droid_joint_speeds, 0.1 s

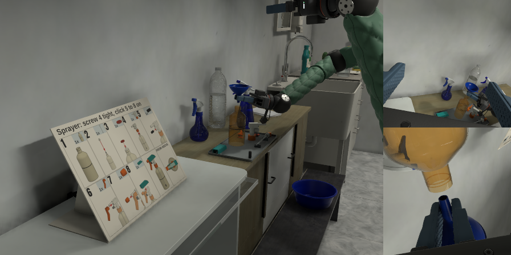R joints 69 21 -100 91 120 40 -49, 857 203 213, 70 69 18, -71 71 0, 14. L joints 10 40 51 122 -87 78 -17, 561 631 562, 88 -48 -7, -48 -88 4, 110. Torso joints 775. Base. Camera 279 1684 535, 46 -84 -28, -88 -48 0

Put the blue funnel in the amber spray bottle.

[-0.01, -0.02, 0.00, -0.03, -0.02, 0.00, 0.01, 1.00, 0.00, 0.00, 0.00, 0.00, 0.00, 0.00, 0.00, 0.00, 0.000, 0.000, 0.000, 0.00]
